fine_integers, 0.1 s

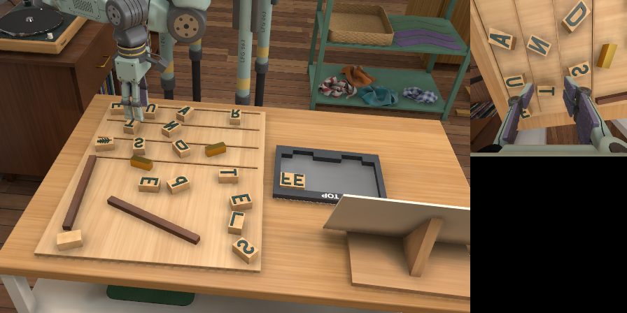R 540 3 89, 0 1 -100, 100 10 0, 54. Base. Camera 1369 522 728, -73 -23 -64, -33 94 3
54029,273,8937,-21121,-23241,-108,5421,0,0,0

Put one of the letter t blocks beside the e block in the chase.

53933,-1606,8635,-21175,-23177,28,5422,-20,-2,0
